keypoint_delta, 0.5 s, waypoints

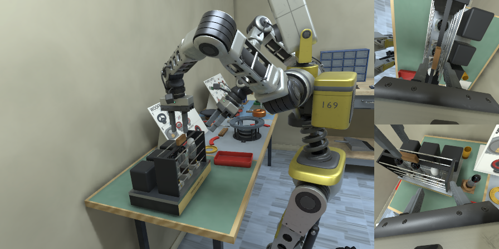R 66 323 940, -70 71 -7, -10 0 100, 62. L -54 298 859, 0 100 0, -91 0 41, 36. Base. Camera 556, -3 31 95, 100 9 0

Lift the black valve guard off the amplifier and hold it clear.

R500500500 L503546499497499500497500500 B500500500
